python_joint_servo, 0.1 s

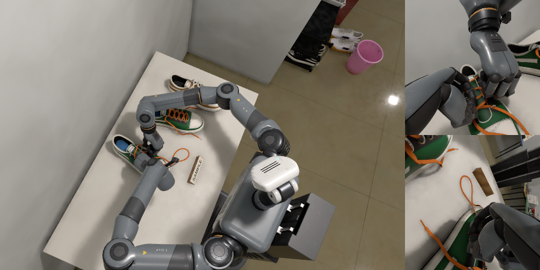R joints 60 42 -67 71 -73 85 22, 530 -43 75, 24 46 -86, -96 0 -27, 0, tips 17 39 108, 24 50 110, 6 44 75, -13 40 67. L joints 85 53 -95 118 -147 59 -72, 507 9 96, 15 -21 -97, -99 3 -16, 0, tips 17 -39 107, 24 -50 109, 6 -44 68, -13 -41 61. Torso joints 656. Base. Camera 238 274 1452, 8 -35 -93, -86 -50 11
right.servo_j([1.055, 0.732, -1.161, 1.232, -1.274, 1.476, 0.383])
right.gripper.move(0.000)
right.move_thumb(0.017, 0.039, 0.108)
right.move_index(0.024, 0.050, 0.110)
right.move_middle(0.006, 0.044, 0.075)
right.move_ring(-0.013, 0.040, 0.067)
left.servo_j([1.490, 0.933, -1.655, 2.059, -2.567, 1.023, -1.261])
left.gripper.move(0.000)
left.move_thumb(0.017, -0.039, 0.107)
left.move_index(0.024, -0.050, 0.109)
left.move_middle(0.006, -0.044, 0.068)
left.move_ring(-0.013, -0.041, 0.061)
torso.move(0.656)
base.move(0.000, 0.000, 0.000)

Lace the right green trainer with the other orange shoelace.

right.servo_j([1.039, 0.792, -1.139, 1.316, -1.316, 1.434, 0.238])
right.move_thumb(0.018, 0.044, 0.105)
right.move_index(0.024, 0.045, 0.106)
right.move_middle(0.006, 0.044, 0.072)
right.move_ring(-0.013, 0.040, 0.064)
left.servo_j([1.443, 0.977, -1.600, 2.126, -2.563, 1.067, -1.110])
left.move_thumb(0.018, -0.042, 0.106)
left.move_index(0.024, -0.048, 0.107)
left.move_middle(0.006, -0.044, 0.067)
left.move_ring(-0.013, -0.041, 0.060)
